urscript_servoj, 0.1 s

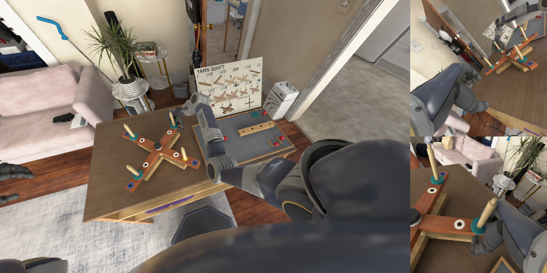R joints -21 41 26 61 20 -76 -26, 596 -11 79, -19 34 -92, 87 50 1, 33, tips 15 13 110, 15 80 110, 6 43 72, -10 41 61, -22 40 57. L joints 97 64 -63 73 117 -94 -75, 382 473 244, 26 -31 -91, -58 70 -41, 56, tips 15 -11 125, 21 -82 126, 4 -82 125, -13 -83 122, -27 -84 109. Torso joints 672. Base. Head -19 56. Camera 101 -21 670, 53 -18 -83, -32 -95 0
servoj([-0.3668, 0.7104, 0.4515, 1.0635, 0.3538, -1.3204, -0.4571]) # right
rq_move(166) # right
set_thumb([0.015, 0.013, 0.110]) # right
set_index([0.015, 0.080, 0.110]) # right
set_middle([0.006, 0.043, 0.072]) # right
set_ring([-0.010, 0.041, 0.061]) # right
set_little([-0.022, 0.040, 0.057]) # right
servoj([1.7008, 1.1102, -1.0953, 1.2700, 2.0383, -1.6367, -1.3128]) # left
rq_move(106) # left
set_thumb([0.015, -0.011, 0.125]) # left
set_index([0.021, -0.082, 0.126]) # left
set_middle([0.004, -0.082, 0.125]) # left
set_ring([-0.013, -0.083, 0.122]) # left
set_little([-0.027, -0.084, 0.109]) # left
set_torso([0.672])
set_base([0.000, 0.000, 0.0000])
set_head([-0.3286, 0.9757])

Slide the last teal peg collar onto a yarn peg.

set_middle([0.006, 0.043, 0.074]) # right
set_ring([-0.010, 0.041, 0.063]) # right
set_little([-0.021, 0.039, 0.059]) # right
set_index([0.021, -0.083, 0.126]) # left
set_base([0.000, 0.000, 0.0002])
set_head([-0.3272, 0.9747])
